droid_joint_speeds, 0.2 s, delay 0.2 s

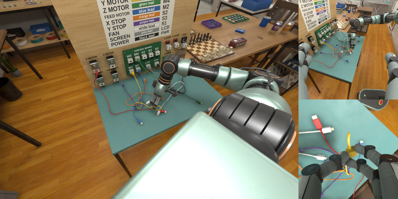R joints -11 69 118 80 -80 -85, 389 -358 125, 6 28 -96, -34 91 25, 0, tips 0 -7 143, 12 18 148, -12 1 141. L joints -15 146 117 45 66 147, 431 127 494, 0 -96 -29, -100 0 0, 126, tips 0 75 145, 12 -74 147, -12 -74 147. Torso joints 731. Base. Camera 108 -52 686, 45 -42 -78, -68 -73 0

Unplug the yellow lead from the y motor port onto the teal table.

[-0.49, -0.28, -0.14, 0.16, 0.75, -1.24, 1.00, 0.000, 0.000, 0.000, 0.000, 0.000, 0.000, 0.000, 0.000, 0.000, 0.00, 0.00, 0.00, 0.00, 0.00, 0.00, 0.00, 0.000, 0.000, 0.000, 0.000, 0.000, 0.000, 0.000, 0.000, 0.000, 0.000, 0.000, 0.000, 0.00]
